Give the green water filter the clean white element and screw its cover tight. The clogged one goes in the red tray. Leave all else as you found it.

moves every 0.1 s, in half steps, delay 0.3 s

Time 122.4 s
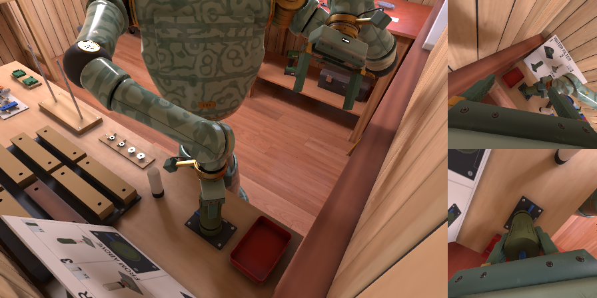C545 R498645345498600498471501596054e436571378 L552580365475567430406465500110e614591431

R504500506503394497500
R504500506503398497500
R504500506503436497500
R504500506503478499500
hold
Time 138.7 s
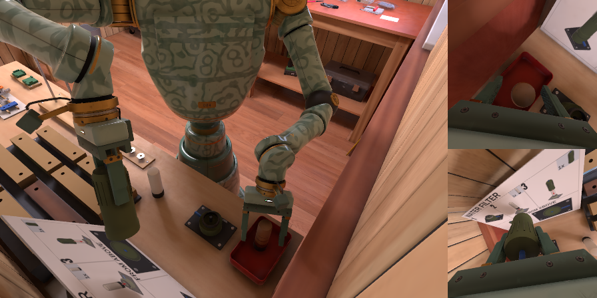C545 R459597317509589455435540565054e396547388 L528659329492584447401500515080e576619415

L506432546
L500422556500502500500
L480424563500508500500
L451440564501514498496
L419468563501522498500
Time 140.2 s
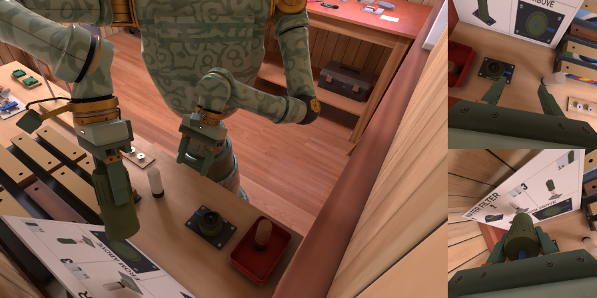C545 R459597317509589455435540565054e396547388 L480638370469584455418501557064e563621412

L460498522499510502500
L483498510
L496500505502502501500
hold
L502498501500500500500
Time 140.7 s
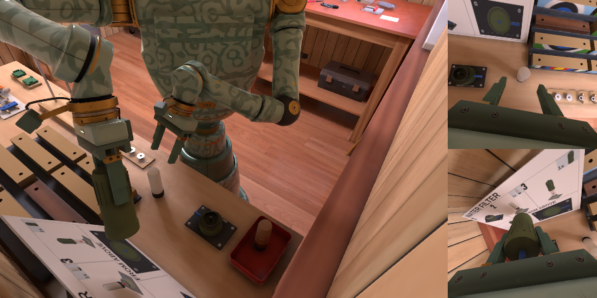C545 R459597317509589455435540565054e396547388 L462638380462584461428501570064e549621411

hold
hold
L492516492
L483532484
L477546477
L474554474
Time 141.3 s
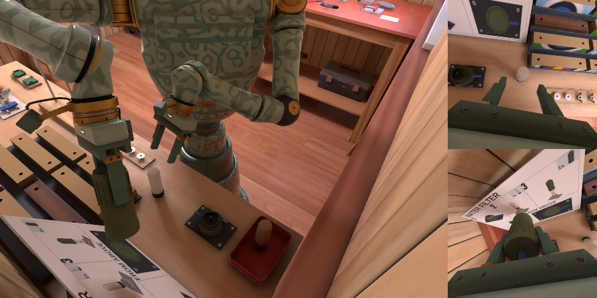C545 R459597317509589455435540565054e396547388 L462638380462584461429500570064e549621411

L474558474
L476552475
L481544479
L487532486e488508508
L492516494
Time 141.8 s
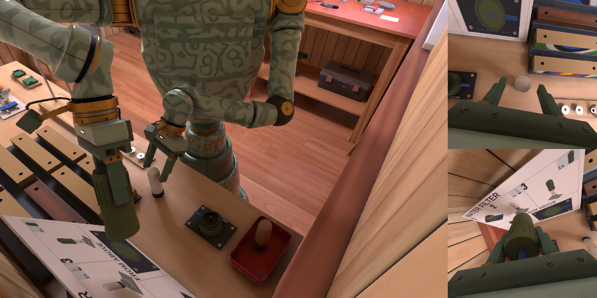C545 R459597317509589455435540565054e396547388 L456652373463585462429500570064e545622412

L498504499
hold
hold
hold
L500498500500500500460
L499498502500500500460
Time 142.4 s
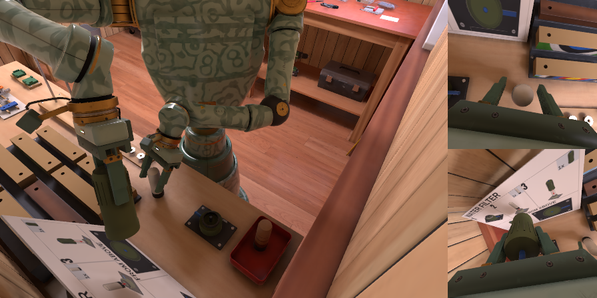C545 R459597317509589455435540565054e396547388 L453657370462584462429500570064e542623413

L501498503500500500460
L501500503500500500490
L500488500500500500490
L500466500500500500490
L500440500
L504418500
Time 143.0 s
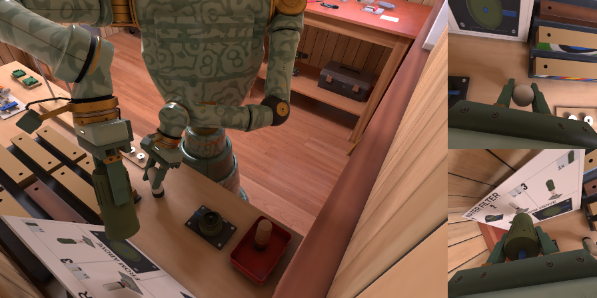C545 R459597317509589455435540565054e396547388 L453657370462584462429500570033e542623413

L521414487500494500500
L546432469500488500500
L567456455500484500500e533488488
L582478446500480500500
L587492443500478500500
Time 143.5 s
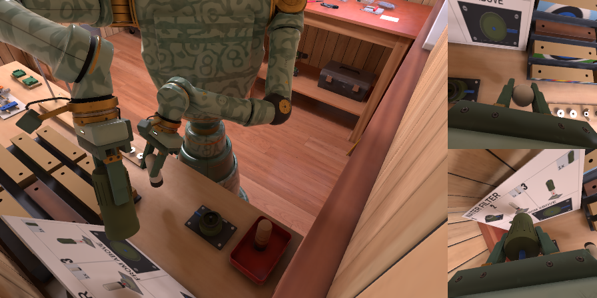C545 R459597317509589455435540565054e396547388 L455641369463584461428500569033e542618409

L588494442498478499500
L585496443498478499500
L587496443500476500500
L577502452500480500500
L562514461500484500500e525504508
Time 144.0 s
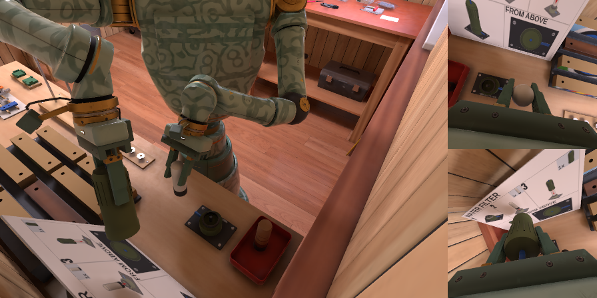C545 R459597317509589455435540565054e396547388 L476635355470584455417500555033e554616407

L539526475500490500500
L518532488
L508528497499498497500
hold
hold
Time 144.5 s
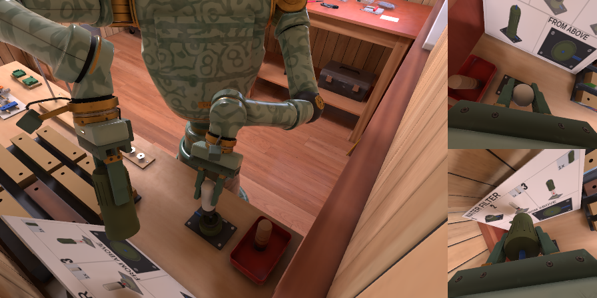C545 R459597317509589455435540565054e396547388 L494638343477584451409499541033e563616408

hold
hold
L499498502
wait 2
L499500502
L499502502499500502500
L500506500
L502508501
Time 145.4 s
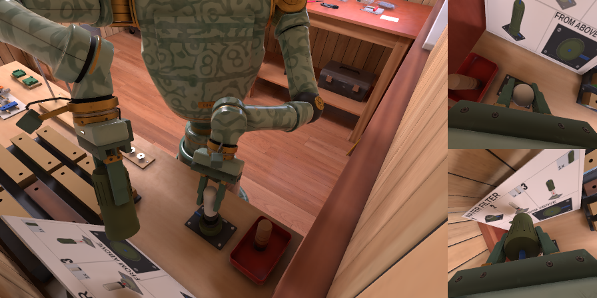C545 R459597317509589455435540565054e396547388 L495642342479584451408500540033e563617409

L501510503
L499510502
L499510502
L499510502
L499510502
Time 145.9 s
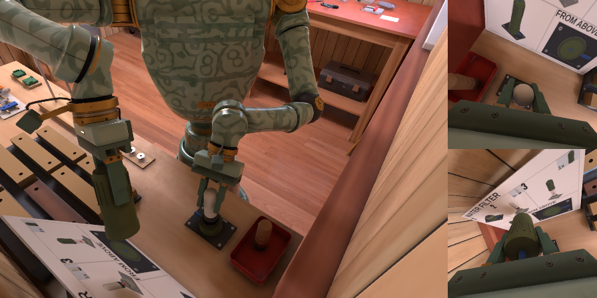C545 R459597317509589455435540565054e396547388 L495644342478584450408500540033e564618410

L499510502
L499508502
L499508502
L499510502
L499510502
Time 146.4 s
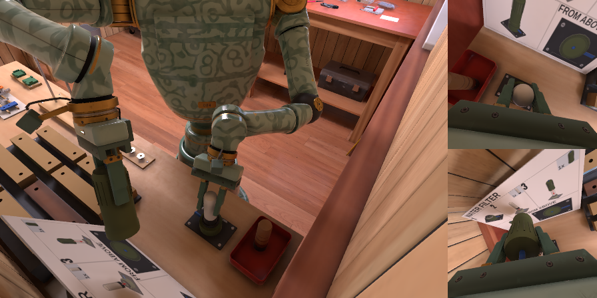C545 R459597317509589455435540565054e396547388 L494647342478584450408500540033e564619411

L499498502
hold
hold
hold
hold
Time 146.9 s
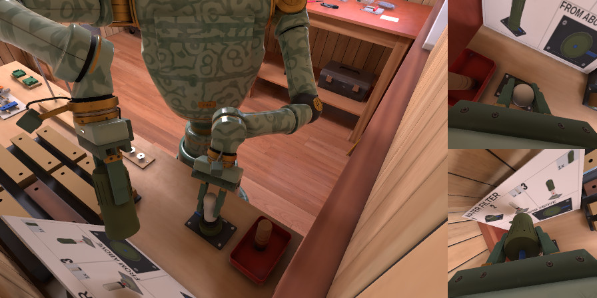C545 R459597317509589455435540565054e396547388 L494649342478584450408500540033e564619411

hold
L499498502500500500540
L499498502502500501540
L502500501502500501529
L502500501500500500500
hold
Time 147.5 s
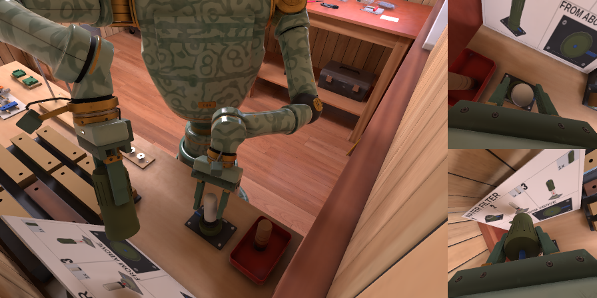C545 R459597317509589455435540565054e396547388 L494649342478584450408500540066e564619411

hold
hold
L504482510
R501498503 L510460522
R518502514505490504500 L517438536
R540506528512478507500 L522422546
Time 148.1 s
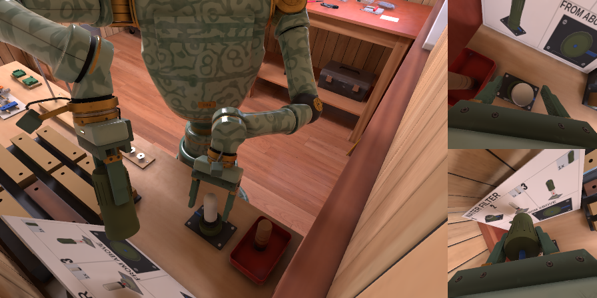C545 R459597317509589455435540565054e396547388 L494649342478584451408500540080e564619411

R563512542517468511500 L538422553502496501500
R576514552521460513500 L559432555503490499500
R580516558523458516500 L585458551505482498500
R582516559525456517500 L608486548508476497500e579488534
R582516557524456515500 L620504544510472498500e586490547
